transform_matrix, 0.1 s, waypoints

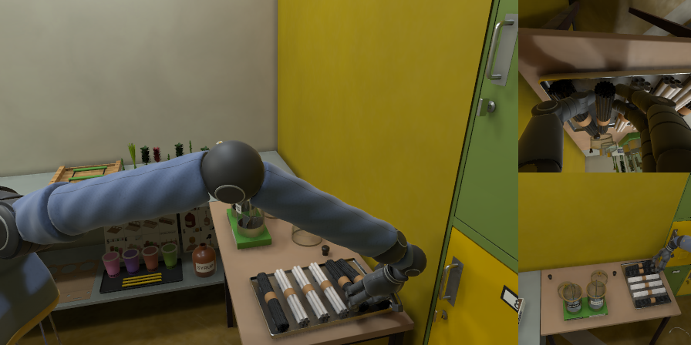R 502 -999 799, 29 40 -87, -60 78 16, 28, tips 0 -26 176, 15 26 178, -15 24 178. Base. Camera -432 -1077 1603, 84 36 -39, 39 -92 -2
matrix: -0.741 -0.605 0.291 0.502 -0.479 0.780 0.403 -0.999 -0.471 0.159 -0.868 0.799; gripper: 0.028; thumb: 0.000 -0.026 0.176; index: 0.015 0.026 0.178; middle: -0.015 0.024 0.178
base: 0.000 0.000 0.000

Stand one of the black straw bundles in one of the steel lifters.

matrix: -0.783 -0.589 0.202 0.501 -0.512 0.793 0.329 -0.999 -0.354 0.155 -0.922 0.824; gripper: 0.013; thumb: 0.000 -0.012 0.171; index: 0.015 0.014 0.174; middle: -0.015 0.014 0.174
